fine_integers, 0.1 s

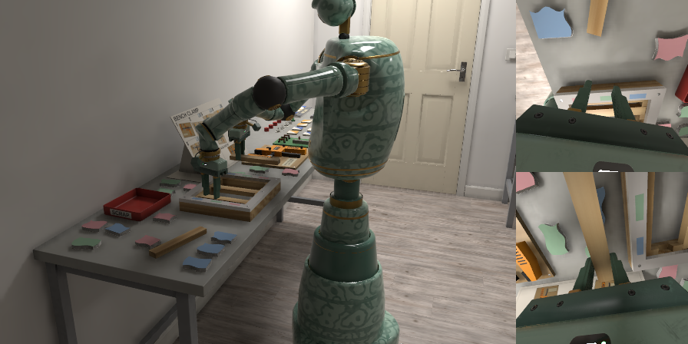R 416 -142 101, 0 -2 -100, 34 94 -1, 29. L 486 268 101, 0 0 -100, 79 -61 0, 37. Base. Camera 286 1781 708, 3 -94 -33, -100 -3 -1
41625,-14162,10111,5331,30888,-246,2907,48631,26836,10138,-28184,-13833,-53,3700,0,0,0

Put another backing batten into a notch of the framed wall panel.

41697,-14000,10123,5328,30904,-296,1919,48694,26999,10048,-28202,-13842,-15,3700,1693,4790,-9
